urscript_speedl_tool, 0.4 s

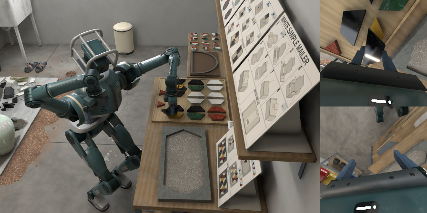R -317 970 1192, 0 100 0, 60 0 80, 110. L 36 1218 1527, -1 100 2, 19 2 -98, 48. Base. Camera 2130, -2 61 79, 100 3 0

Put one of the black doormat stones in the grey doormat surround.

speedl(in_tool([0.000, 0.000, 0.000, 0.00, 0.00, 0.00]), a=5) # right
rq_move(0) # right
speedl(in_tool([-0.012, 0.262, 0.005, -0.02, 0.01, -0.42]), a=5) # left
rq_move(165) # left
set_base([0.000, 0.000, 0.000])
